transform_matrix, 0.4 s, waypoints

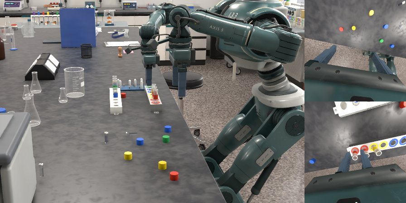R 424 -100 126, 0 0 -100, 0 -100 0, 31. L 387 458 253, 0 -1 -100, -1 -100 1, 110. Base. Camera 600 1770 613, -10 -95 -29, -99 10 0
right matrix: 1.000 -0.003 -0.002 0.424 -0.003 -1.000 -0.001 -0.100 -0.002 0.001 -1.000 0.126; gripper: 0.031
left matrix: 1.000 -0.009 0.001 0.387 -0.009 -1.000 -0.006 0.458 0.001 0.006 -1.000 0.253; gripper: 0.110
base: 0.000 0.000 0.000

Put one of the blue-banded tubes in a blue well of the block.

right matrix: 1.000 -0.003 -0.004 0.545 -0.003 -1.000 -0.001 -0.131 -0.004 0.001 -1.000 0.115
